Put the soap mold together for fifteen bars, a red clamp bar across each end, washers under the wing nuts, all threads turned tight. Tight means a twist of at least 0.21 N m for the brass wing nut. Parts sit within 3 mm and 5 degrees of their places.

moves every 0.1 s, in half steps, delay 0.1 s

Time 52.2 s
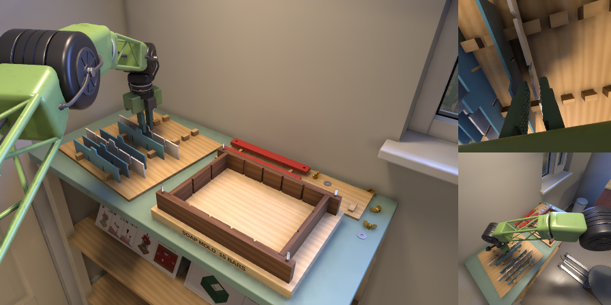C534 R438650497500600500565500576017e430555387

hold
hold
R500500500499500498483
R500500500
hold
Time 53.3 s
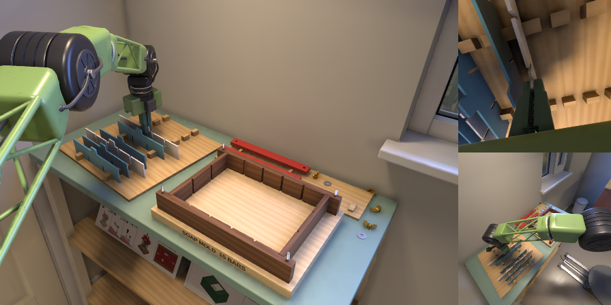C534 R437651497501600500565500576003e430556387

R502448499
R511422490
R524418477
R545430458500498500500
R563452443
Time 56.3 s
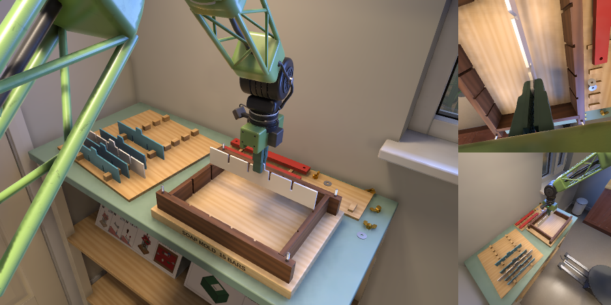C534 R521631420500600499559500581003e479497339

R500506500
R503512501502500499500
R503516501
R500516500
R500528500
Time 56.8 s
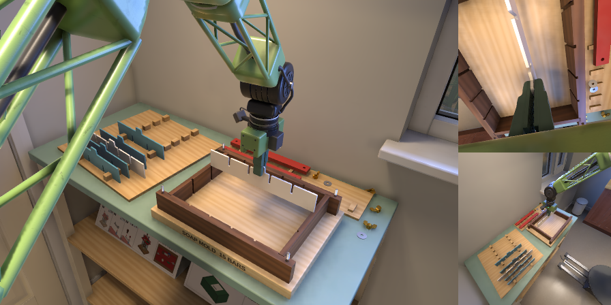C534 R522634420501600500559500581003e480498340

R500540500
R500548500
R500544500
R500532500
R500520500
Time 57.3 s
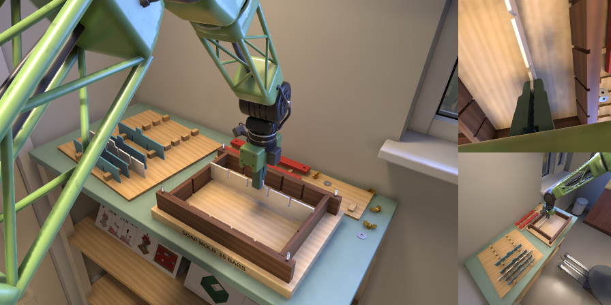C534 R522645420500600500559500581003e482504344

hold
hold
hold
R500502500500500500511
hold
hold
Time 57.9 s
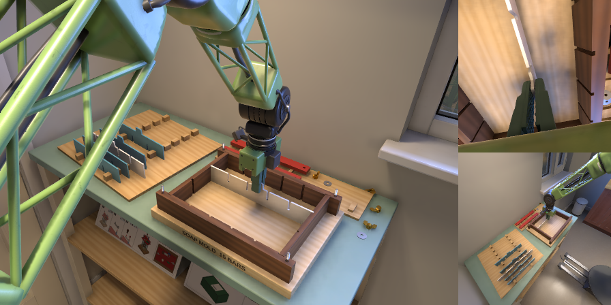C534 R522646420501600500559500581017e482505345

hold
R500486500
R500464500
R496448501
R487448506
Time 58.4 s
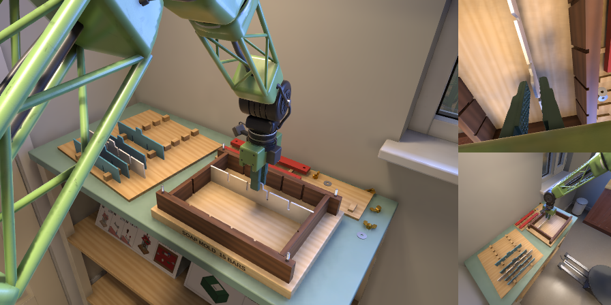C534 R521640420501600500559499581017e481501342

R466462518
R439476533500502500500
R417492542
R408500547498502501500
R404504547
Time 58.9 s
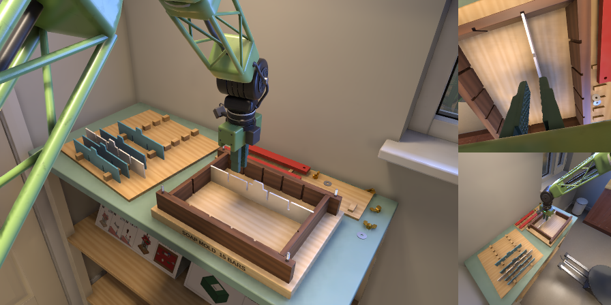C534 R505634429501600500560500580017e470499346

R404504549500502500500
R406502548
R406502548501504502500
R406504546
R406504548
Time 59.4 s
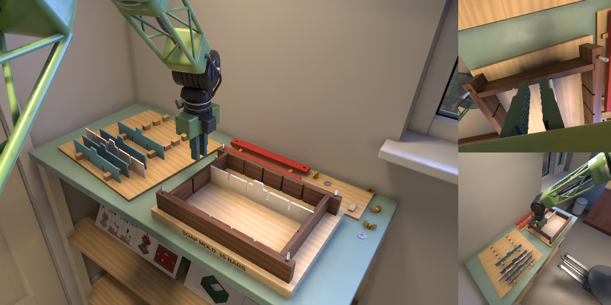C534 R479635441500600499562500579017e455502353

R404504549500502500500
R404504547
R406504548500502500500
R406502548
R406504548503502501500
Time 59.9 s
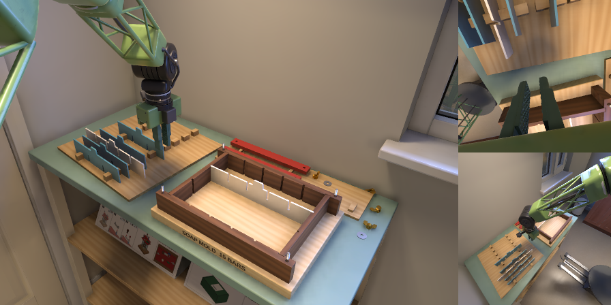C534 R454636454500600499563500578017e439507361

R406504546
R406502546500504500500
R404504549
R406508548
R410508547501502502500
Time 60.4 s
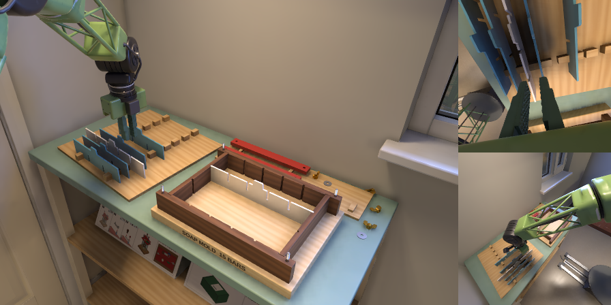C534 R428637467500600499565500576017e424515368

R426514537
R449522525
R475518513
hold
R498502501
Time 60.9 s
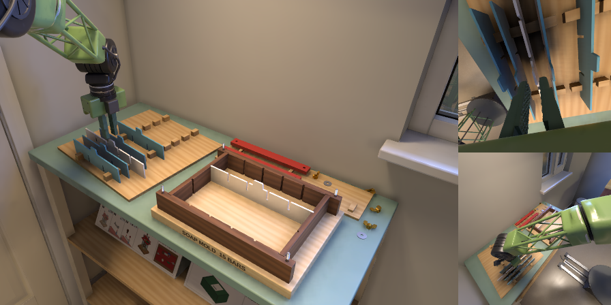C534 R416641473500600499565501576017e417522372

hold
hold
hold
R502498499
hold
R502498499
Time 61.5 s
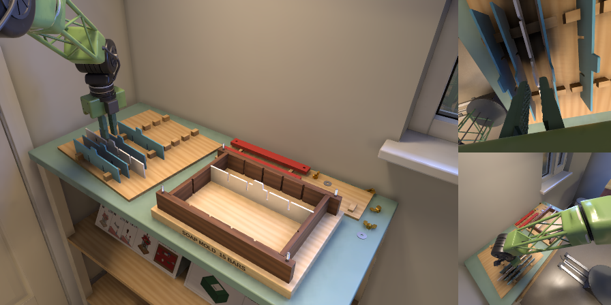C534 R417641473500600500565501576017e418522372

hold
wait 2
R501526502
R499550503501502497500
R499556503
R498538501
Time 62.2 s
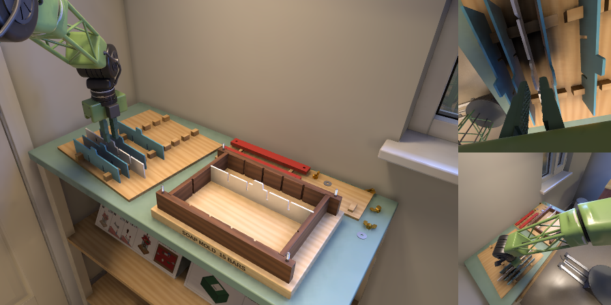C534 R417647473501600500566500575017e417526374

R502520499
hold
hold
R501500502500500500483
hold
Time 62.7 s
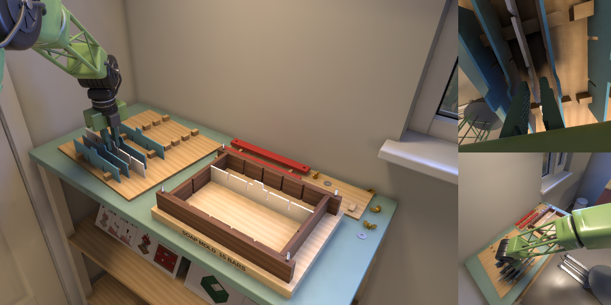C534 R417651473501600500566499575017e417527375

R500500500
hold
hold
hold
hold
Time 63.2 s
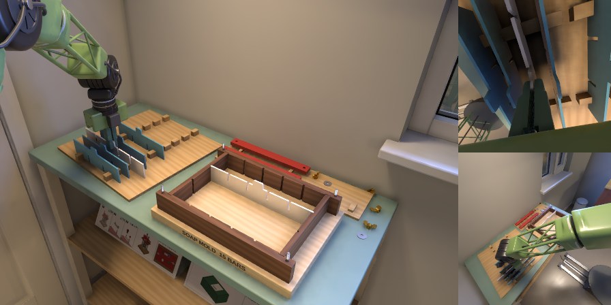C534 R417651473501600500566500575003e417527375

hold
R500474500
R502448499
R512422492
R527418480
R551430462500498500500
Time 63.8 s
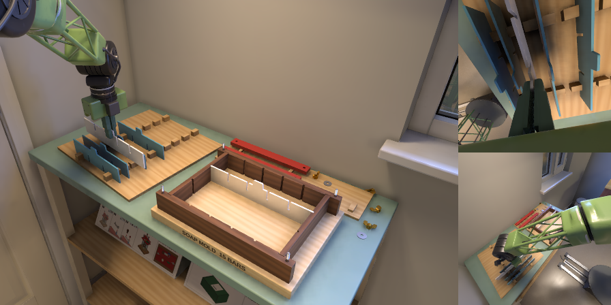C534 R419637472501600500566499575003e419518370

R571452447
R583474439498498501500
R587484438498498501500
R588492435498496501500
R586496436
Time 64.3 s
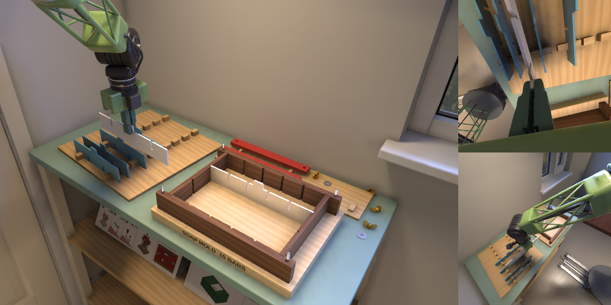C534 R441630456500600500564500577003e431504359

R586496436500498500500
R587496438500498500500
R589496437
R588496435498498501500
R586496436
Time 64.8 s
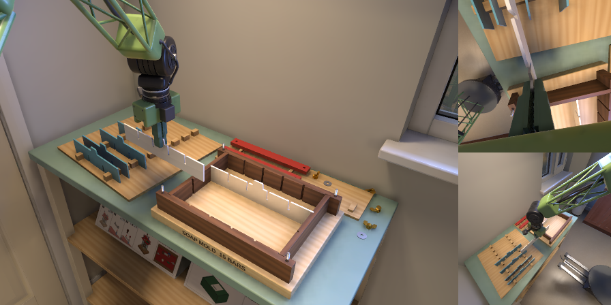C534 R464629439500600500562500578003e445495349

R586496436499498498500
R586496436499496498500
R587494438
R589494437500498500500
R588498435
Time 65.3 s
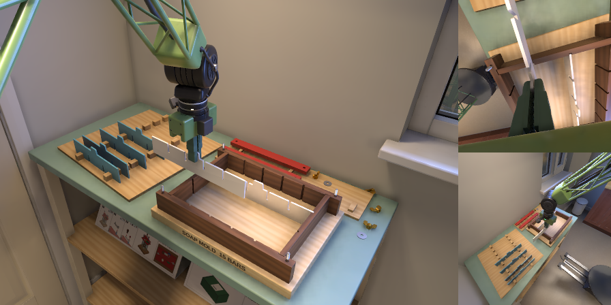C534 R488628422500600500560500580003e459488339

R586496436498498501500
R585496438498496501500
R577502445
R563510454
R537518473
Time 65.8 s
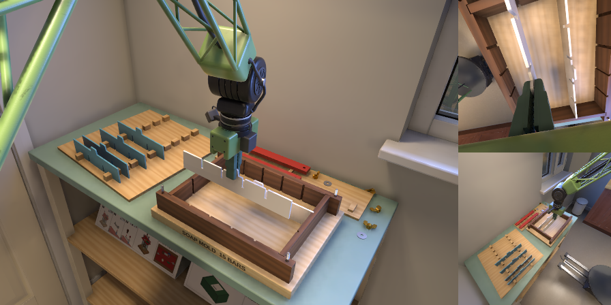C534 R509628406499600500559501581003e472486331

R515522489
R501514497
hold
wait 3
R500500500
R500502500
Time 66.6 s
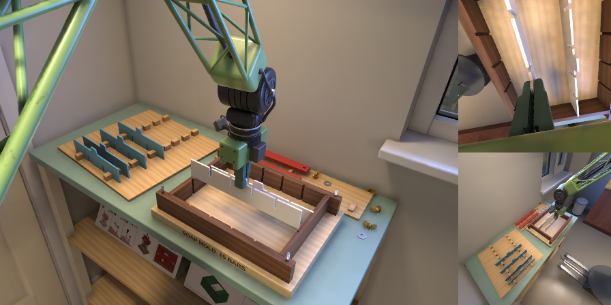C534 R510631405500600499559501581003e473487331

R498502501
hold
hold
hold
R503506501501498497500
R503512501
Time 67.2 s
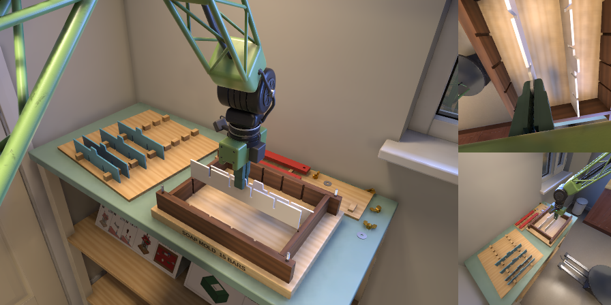C534 R510631405500600499559501581003e473487332

R501516502
R500516500
R500526500
R500540500
R500548500
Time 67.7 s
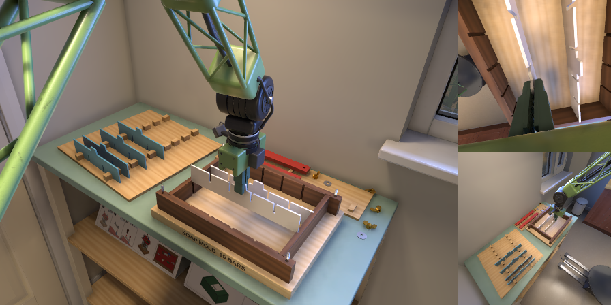C534 R510637405501600500558500581003e475490335

R500546500
R500532500
R500518500
R499508498
hold
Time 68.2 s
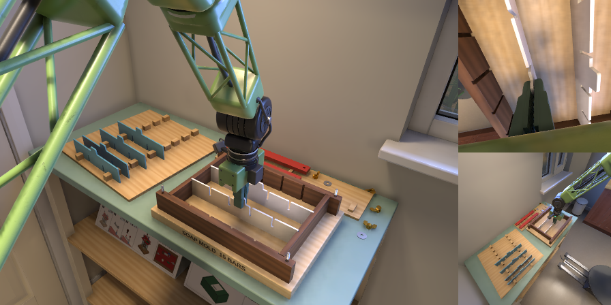C534 R510646405501600500558500581003e476495338

hold
hold
R500500500500500500511
hold
hold
hold
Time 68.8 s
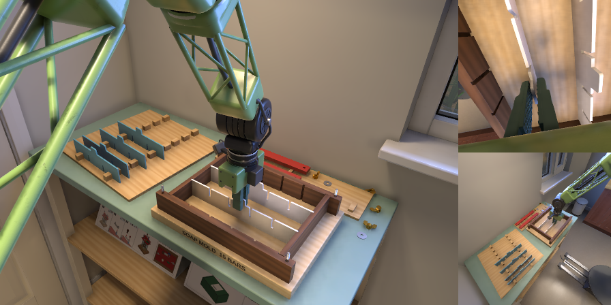C534 R510646405501600500558500581017e476495338

R500496500
R500474500
R499450503
R490444509
R477454520
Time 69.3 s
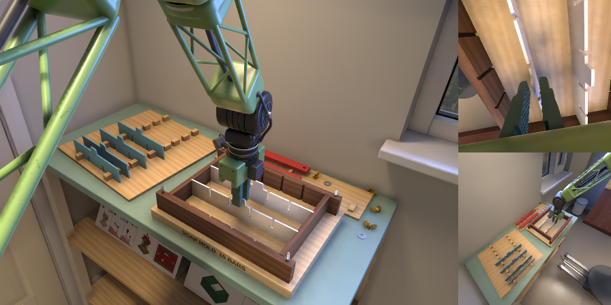C534 R510639405501600500558500581017e474490335

R452472541500502500500
R429488559500504500500
R414500571
R413504573500502500500
R413504573
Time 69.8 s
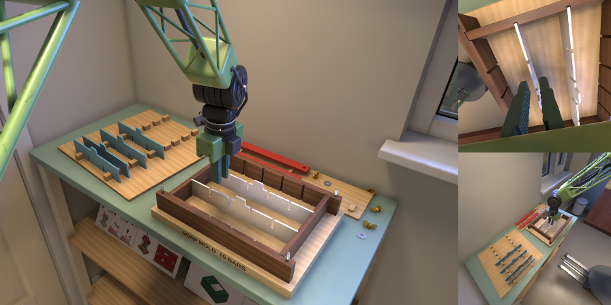C534 R494634419501600500560500580017e462492342

R413504573501502502500
R413504573501504502500
R414504571
R412504571500502500500
R412504571500502500500
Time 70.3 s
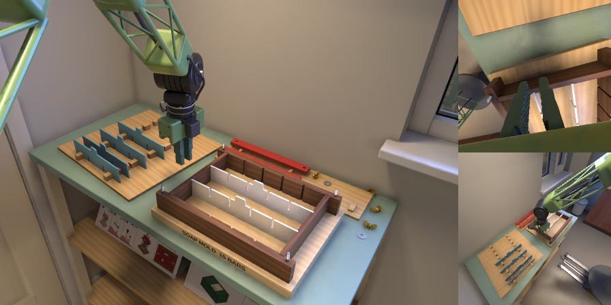C534 R470635438500600499562500579017e448499353

R413506573
R414504573501502502500
R414502573501504502500
R413504573
R412504571502502499500
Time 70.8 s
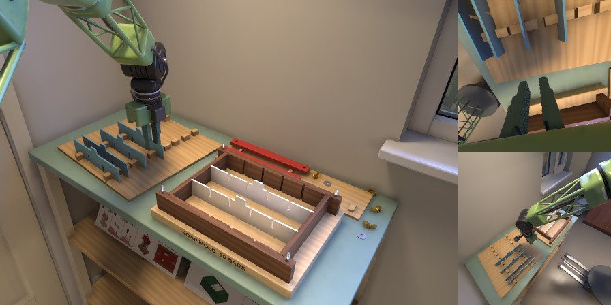C534 R447636458500600499564501577017e434510364

R414504571502502499500
R416508570
R421512568501502502500
R439518552
R462522532500502500500
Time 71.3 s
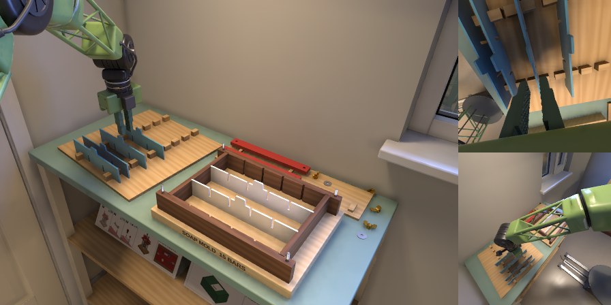C534 R425638476500600499565501576017e422525374

R483516512
hold
R502498499
hold
hold
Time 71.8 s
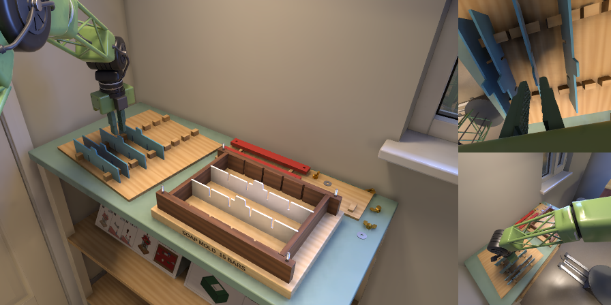C534 R421641479500600499565501576017e420528375

hold
hold
R502498499
hold
hold
hold
